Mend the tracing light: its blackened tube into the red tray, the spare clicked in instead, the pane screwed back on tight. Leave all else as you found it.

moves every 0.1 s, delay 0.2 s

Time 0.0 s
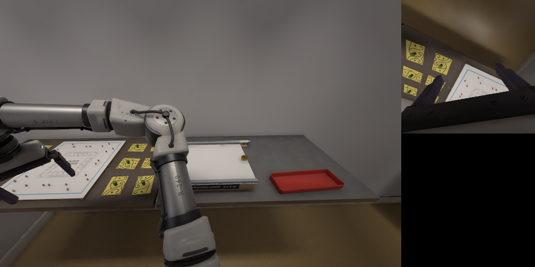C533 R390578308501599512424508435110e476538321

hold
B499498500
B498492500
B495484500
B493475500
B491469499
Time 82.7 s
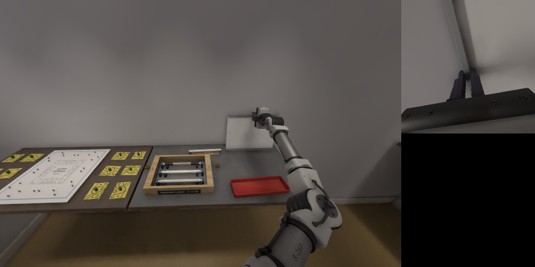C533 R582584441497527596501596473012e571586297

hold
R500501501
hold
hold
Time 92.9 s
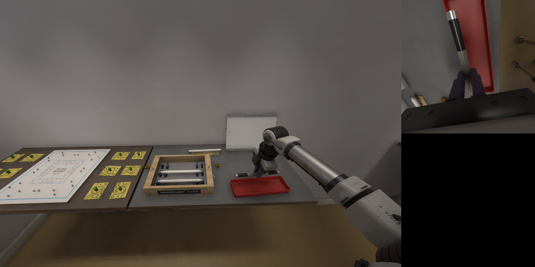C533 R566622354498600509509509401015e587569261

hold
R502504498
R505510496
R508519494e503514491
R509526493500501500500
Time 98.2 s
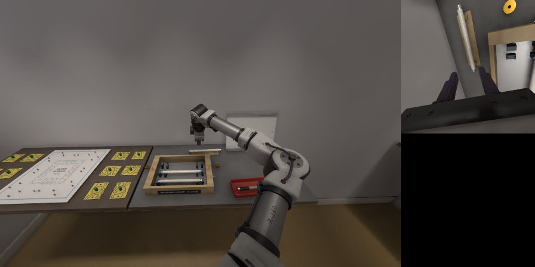C533 R496608405497590543505543410045e556566312

R502505501500500500480
R504511503
R506520507
R508528511
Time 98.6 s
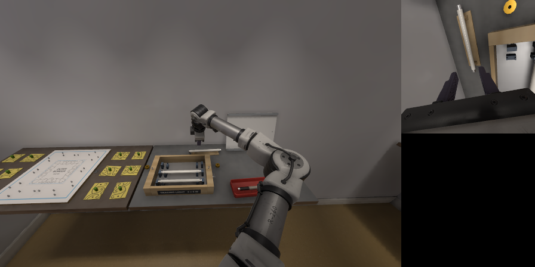C533 R498611406497590543505543410035e556567312

R509536514
R510541516e496526506
R507540515
R503535514500500500500
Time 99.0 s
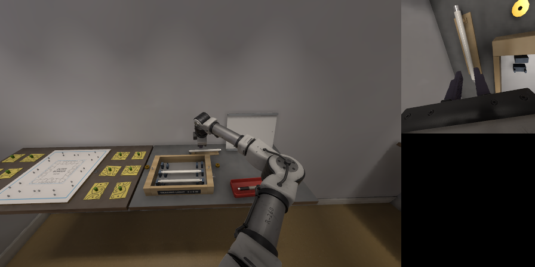C533 R501624411497591542505542410025e556575314

R501527512
R500520510
R500514507
R499511504
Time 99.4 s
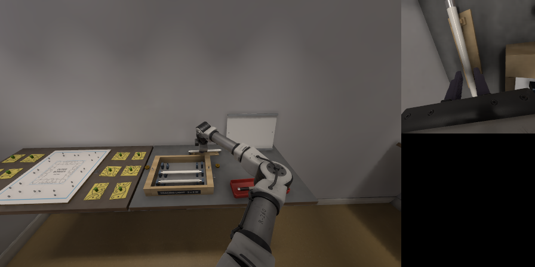C533 R502637416497591542505542410025e553582316

R500506502
hold
hold
R500499500500500500476
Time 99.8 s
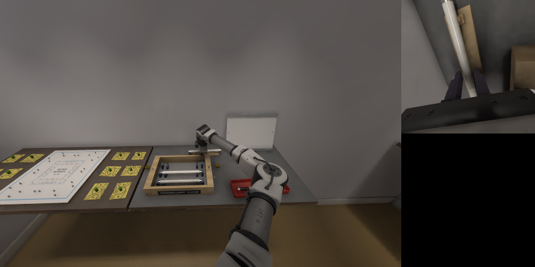C533 R502640417497591542505542410025e552583317

hold
hold
hold
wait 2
R500499500
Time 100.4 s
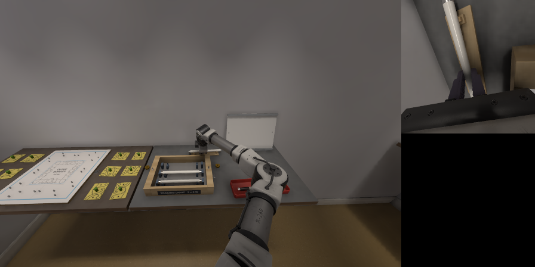C533 R502640417497591542505542410015e552583317

R500494500
R500487500
R500476500
R500467500
R499463499
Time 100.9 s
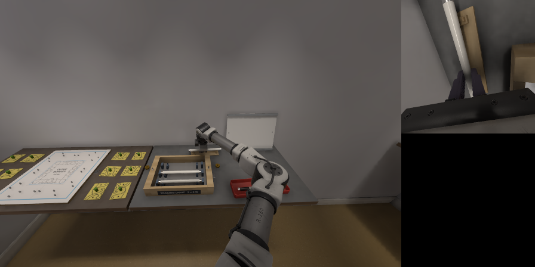C533 R502633417497591542505543410015e552580317

R498465498501500500500
R495474494502500500500
R490483490504500500500
R482490483507501500500
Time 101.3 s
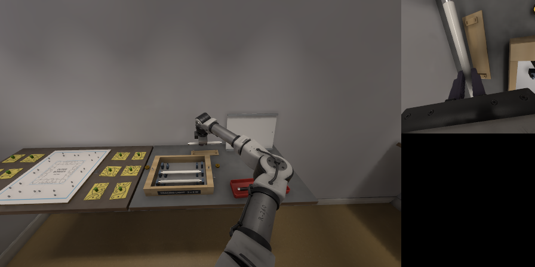C533 R500620416497590544505544410015e552573316

R474495476510501501500
R468498469511501501500
R464499465511501501500
R462500463509501500500
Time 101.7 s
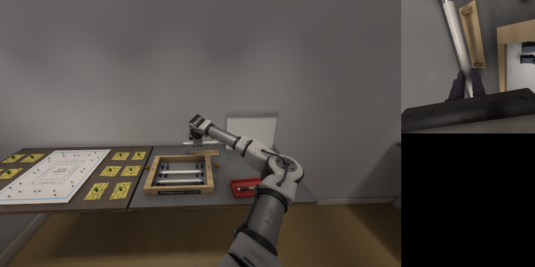C533 R491618407497584555504555416015e557572312

R462502463507501500500e498503502
R465504466504501500500
R470506470502501500500
R477508478
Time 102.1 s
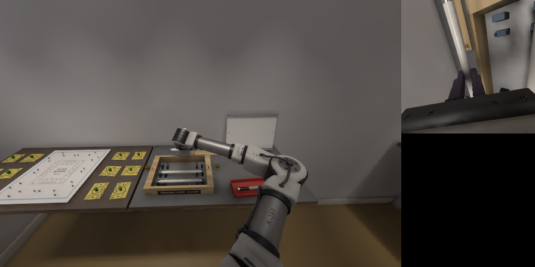C533 R476618392498577564502564423015e556572313

R484512484501500499500
R492518491500500497500
R498523496500500496500
R500521500500500497500
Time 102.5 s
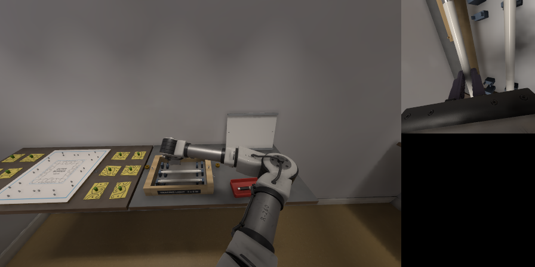C533 R468623385500576564503564424015e553573316

R501515500500500498500
R501507500
hold
hold
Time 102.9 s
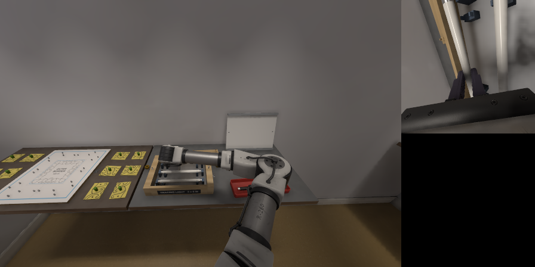C533 R469629385502576564505564424015e552575317

R500504501
R500508501
R500510500
R500508500
R498505500
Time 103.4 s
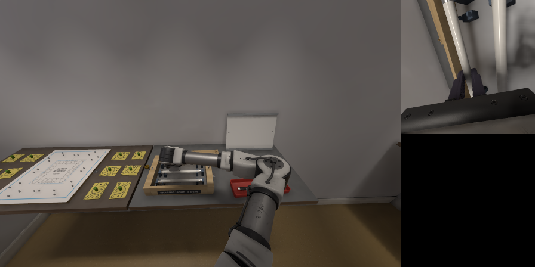C533 R469632385502576564505564424015e551576317

R497502500
R497501499500500501500
R499502499500500503500
R499504500500500504500
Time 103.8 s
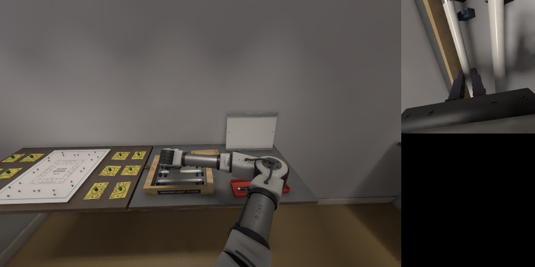C533 R468633385502576564505564424015e551577317

R499505500500500504500
R500505500
R500505500
hold
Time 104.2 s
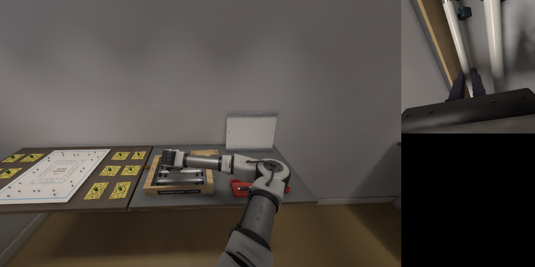C533 R468635385498576565502565424015e553580316

R500502500
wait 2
R500506500
R500510500
R500514500
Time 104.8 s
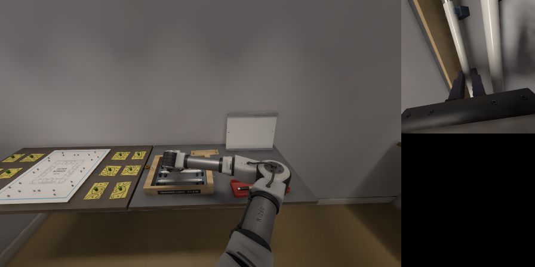C533 R468635385498576565502565424015e553580316

R500518500
hold
R500519500
hold
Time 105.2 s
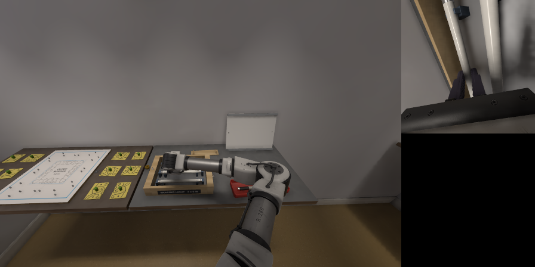C533 R468636386498574567502567426015e553581317

hold
R500509500
R500500499
R500498499
hold
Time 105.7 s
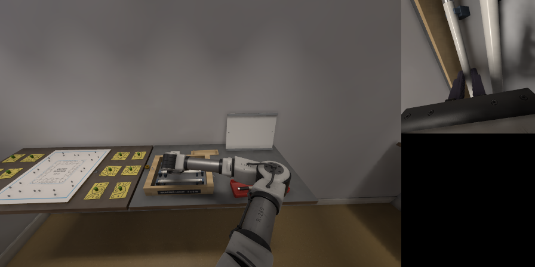C533 R468635385498575566502566425015e553580316

hold
hold
R499498499499500500511
hold
hold
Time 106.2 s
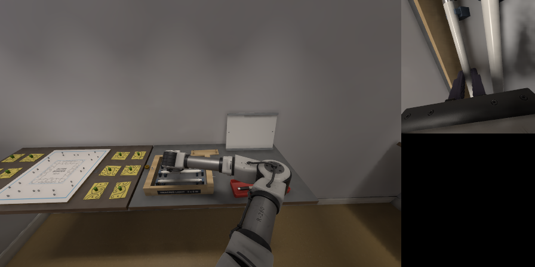C533 R468635385498576564502564424015e553580316

hold
hold
R500500500500500500500
R501498499
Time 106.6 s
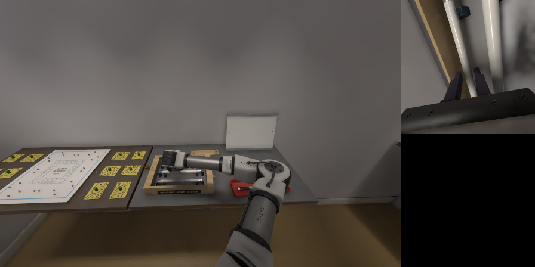C533 R468635385498577564502564423026e553579316

R501494495
R501486488
R501478481
R503471477
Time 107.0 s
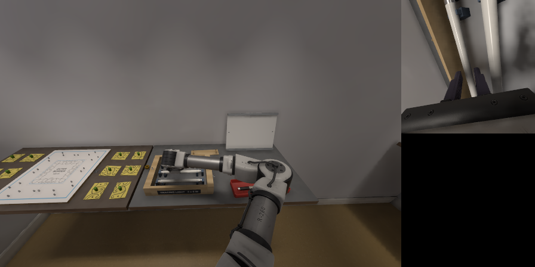C533 R468632382498576564502564424026e554578315

R506466477501500500500
R512467484502500500500
R521471494502500500500
R530473506504500500500
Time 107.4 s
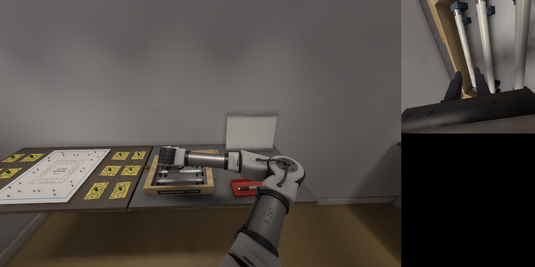C533 R471619374498575566502566425026e558571311

R538474514505500500500
R544474518506500500500
R547475520507500500500
R548476520507500500500
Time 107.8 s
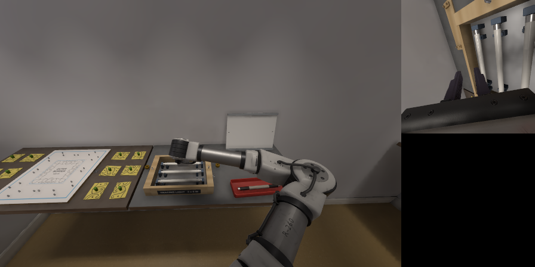C533 R485608378498571570502570429026e568567300

R548477520507500500500
R549479520507500500500
R550481521507500501500
R550482521507500501505
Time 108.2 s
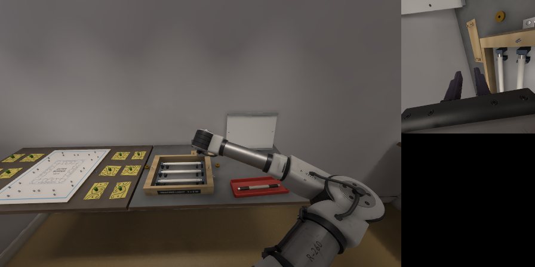C533 R505598386498564577502577436026e578567286

R550483521507501500500
R550484521508501500500
R551485521508500500500
R551486520507500500500
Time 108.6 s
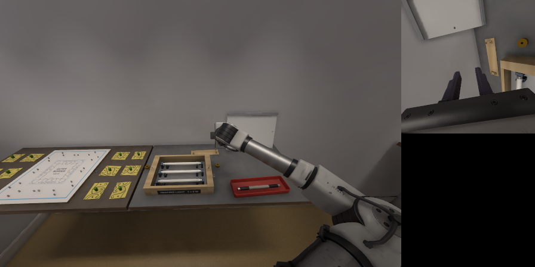C533 R526591395498556583501583444031e583570276

R551486520507500500500
R550488521507500500500
R551489521508500500500
R551489521508500500500
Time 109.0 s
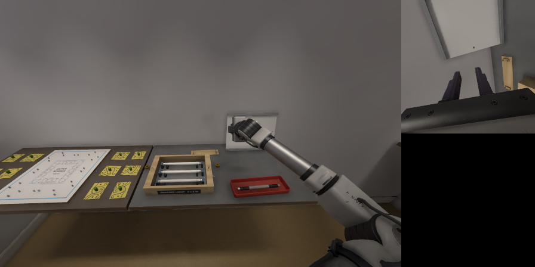C533 R547586403498547588501588453031e585573271

R551489521508500501500
R550489520507500501500
R547490519507500500500
R542490517506501500500
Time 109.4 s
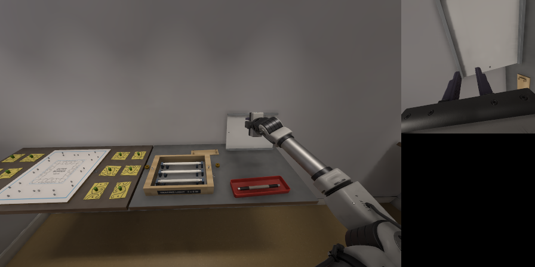C533 R568581412497537593501593463031e585575270

R535492514505501500500
R526494510504500500500
R517497507503500500500
R510498504
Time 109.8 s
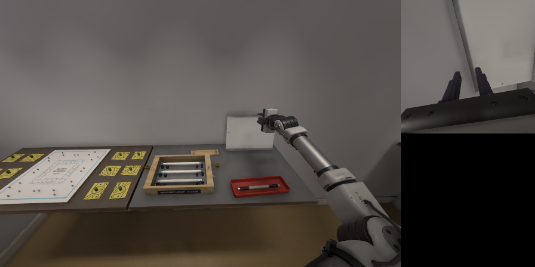C533 R584578418497530595501595470031e584577273

hold
hold
R500500500
hold
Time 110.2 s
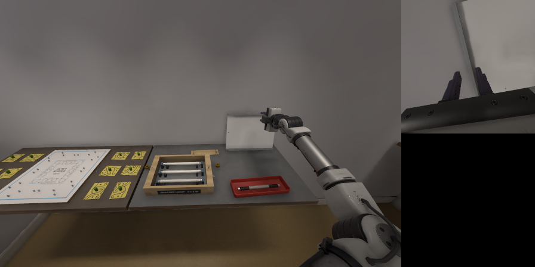C533 R586577419498529596501596471031e584578274

R499501503
R497502508
R495505518
R493509528
R493512535
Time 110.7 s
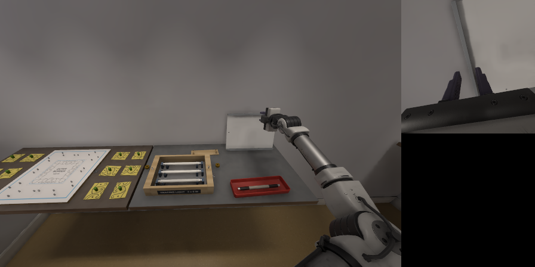C533 R585578422498529596501596471031e582578278

R493512537
R495510533
R498508526
R500506518
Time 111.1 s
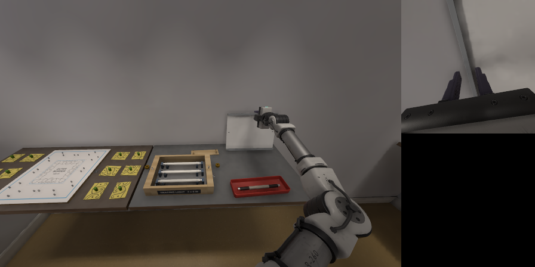C533 R582583436498530596501596470031e575580292

R500504513
R500502509
hold
R500500502500500500470
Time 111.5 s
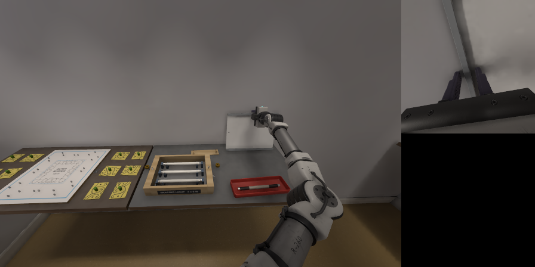C533 R582585443498529596501596471030e571581298

hold
hold
hold
hold
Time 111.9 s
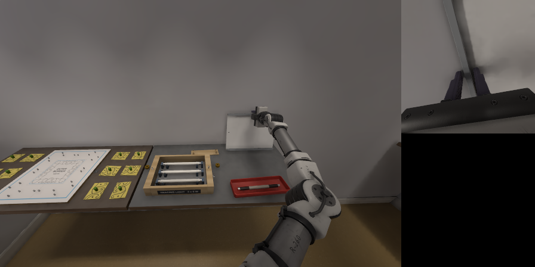C533 R582585443498529596501596471013e571581298

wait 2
R500497498502500500500
R501493495503500500500
R501486492505500501500
R500477490505500501500
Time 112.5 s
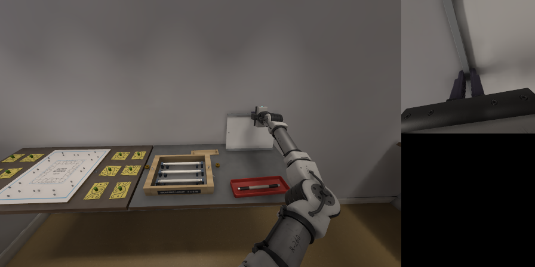C533 R582584442498528596501596472012e571581297

R500467490504500500500
R499458492503500499500
R497456492
R492459491502500500500
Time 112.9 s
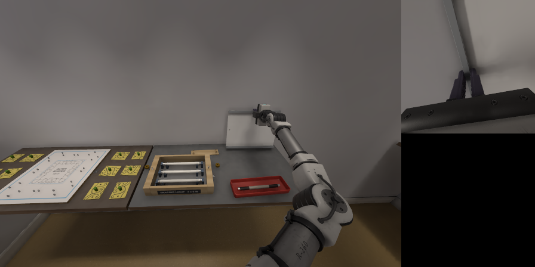C533 R582572438498523597500597477012e574577293

R484469488500500500500
R476480486499500500500
R467491483496500500500
R459498480494500500500
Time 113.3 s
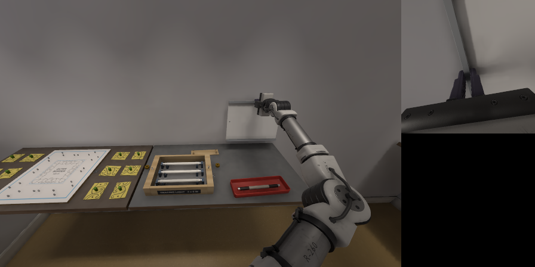C533 R577560435498522597500597478012e576569289

R455502478493500499500
R453503478493499499500
R452505478493499500500
R453505478493499500500
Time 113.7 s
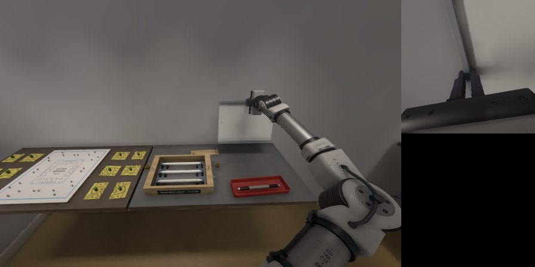C533 R558560425498532595501595468012e578562284

R453505477493500499500
R453505477493500499500
R452505477493499500500
R453506477493499500500
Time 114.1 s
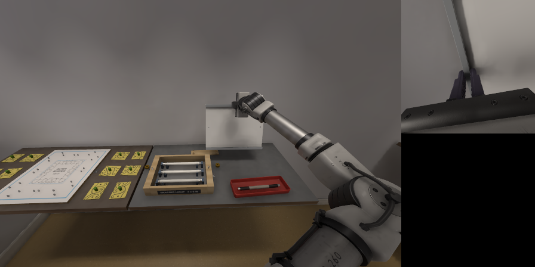C533 R541562417498540592501592460012e577556282

R453506477492499500500
R453506477492500499500
R453506477493500499500
R453507476493500500500
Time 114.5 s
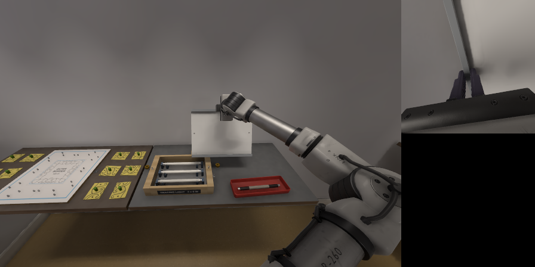C533 R522565408498549587501587451012e574550285

R454508476492499500500e489502519
R454508476492499500500e487504522
R454509476492499500500
R455508476493500500500e482498523
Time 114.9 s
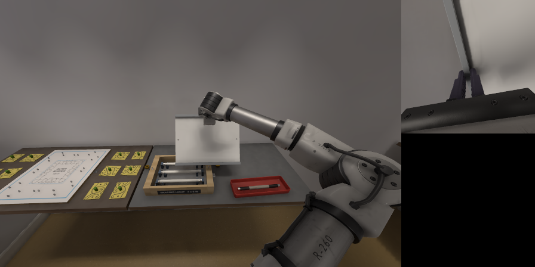C533 R503568398498558581501581442012e569548292

R456508476493500499500e482505526
R459509478493499500500e481503524
R466507482494499500500e482496517
R473505484495500500500
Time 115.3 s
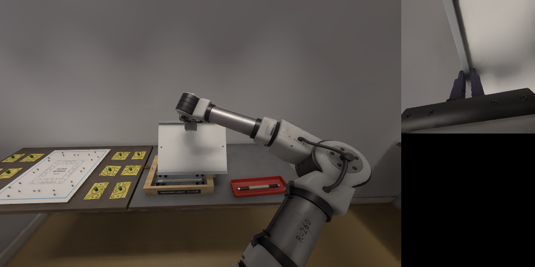C533 R485572389498566575501575434012e561548301

R481503488496500499500
R488502493
R494500497
hold
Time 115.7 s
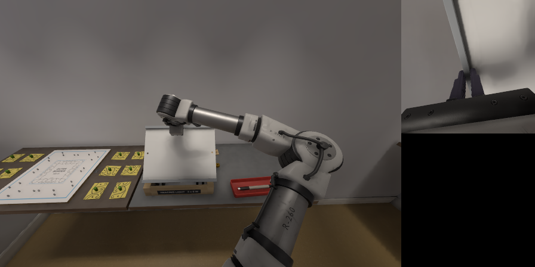C533 R474575383498570572502572430012e556546305

R500499499498500500500
hold
hold
R500503500498500500500
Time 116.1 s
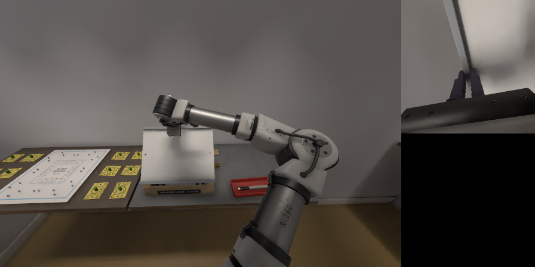C533 R473575383498571571502571430012e556546305

R500509502497500500500
R500518504496500500500
R500525506494500500500
R500530507493500500500
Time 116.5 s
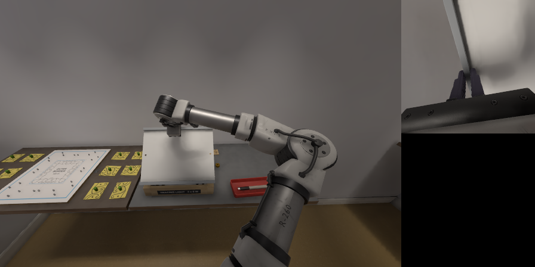C533 R473578384498572570502570428012e556547306

R500532508492500500500
R500530511490500500500
R499526514487500500500
R499525517485500500500
